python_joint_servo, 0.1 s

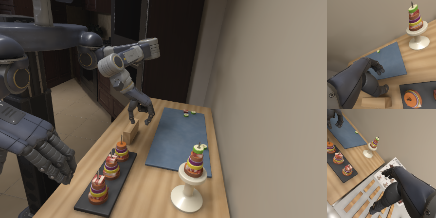R joints 76 82 -42 82 90 -102 -24, 443 -433 273, -1 1 -100, 88 48 0, 96, tips 15 -12 123, 21 106 124, 4 106 125, -13 107 122, -28 104 102. L joints 6 106 -93 97 73 -102 117, 457 0 169, 1 -1 -100, -87 -49 0, 37, tips 15 -21 125, 23 -73 126, 6 -73 126, -10 -41 65, -22 -39 60. Torso joints 583. Base. Camera 717 -625 542, -24 88 -42, 94 32 12
right.servo_j([1.321, 1.423, -0.735, 1.436, 1.576, -1.788, -0.415])
right.gripper.move(0.096)
right.move_thumb(0.015, -0.012, 0.123)
right.move_index(0.021, 0.106, 0.124)
right.move_middle(0.004, 0.106, 0.125)
right.move_ring(-0.013, 0.107, 0.122)
right.move_little(-0.028, 0.104, 0.102)
left.servo_j([0.105, 1.855, -1.628, 1.690, 1.272, -1.785, 2.046])
left.gripper.move(0.037)
left.move_thumb(0.015, -0.021, 0.125)
left.move_index(0.023, -0.073, 0.126)
left.move_middle(0.006, -0.073, 0.126)
left.move_ring(-0.010, -0.041, 0.065)
left.move_little(-0.022, -0.039, 0.060)
torso.move(0.583)
base.move(0.000, 0.000, 0.000)

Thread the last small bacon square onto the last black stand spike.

left.servo_j([0.243, 1.858, -1.621, 1.735, 1.292, -1.812, 2.083])
left.move_ring(-0.010, -0.040, 0.066)
